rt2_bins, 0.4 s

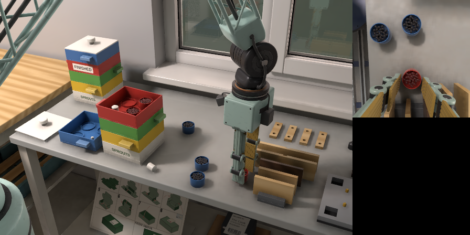R 518 -482 41, 0 0 -100, 99 -16 0, 50. Base. Camera -321 -714 739, 76 39 -52, 44 -90 -3

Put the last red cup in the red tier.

0 128 128 128 128 128 128 202 128 128 128
